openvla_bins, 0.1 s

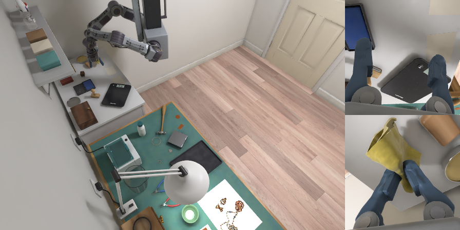R -643 -496 1647, -8 62 78, -96 17 -23, 2. L -567 -376 1494, 0 59 80, 97 -20 15, 72. Base. Camera 1182, -1 -59 -81

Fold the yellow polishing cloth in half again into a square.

127 128 129 128 126 128 0 128 128 128 128 128 128 255 128 128 128
